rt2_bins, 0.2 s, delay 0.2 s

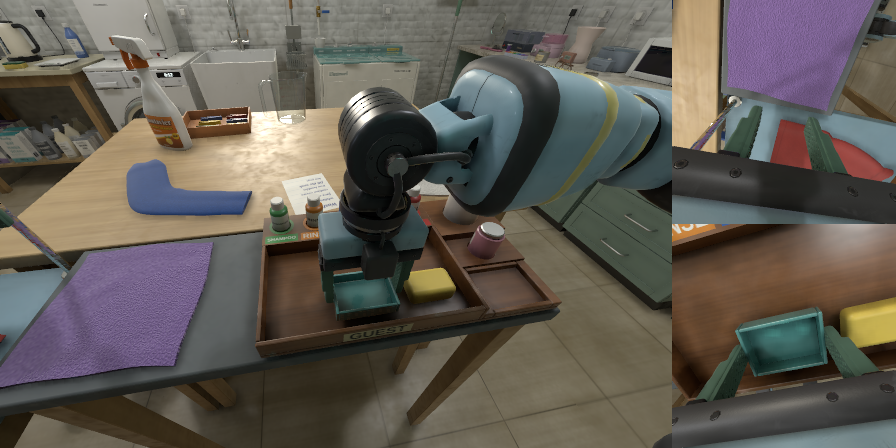R 426 -81 40, -1 0 -100, 1 -100 -1, 86. L 481 341 149, -1 0 -100, -100 -1 1, 49. Base. Head -9 42. Camera 235 -13 337, 73 -11 -67, -15 -99 0

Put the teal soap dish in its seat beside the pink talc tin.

0 127 109 138 128 128 128 63 128 128 128 128 128 128 142 128 128 128 128 128
